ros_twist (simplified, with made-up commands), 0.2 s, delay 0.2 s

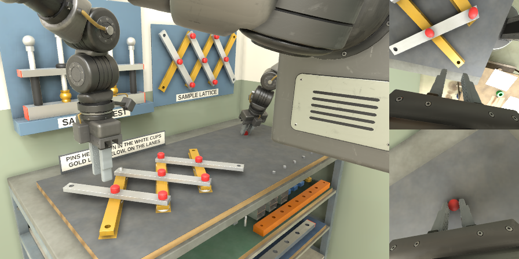R 638 -535 37, 46 -20 -87, -40 -92 0, 23. L 470 258 162, 0 0 -100, -100 6 0, 32. Camera -56 524 433, 66 -69 -30, -72 -70 1

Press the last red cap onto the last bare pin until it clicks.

right_twist: {linear: {x: -0.001, y: 0.140, z: 0.140}, angular: {x: 0.00, y: -0.01, z: 0.13}}
right_gripper: {position: 0.000}
left_twist: {linear: {x: 0.000, y: 0.000, z: 0.000}, angular: {x: 0.00, y: 0.00, z: 0.00}}
left_gripper: {position: 0.032}
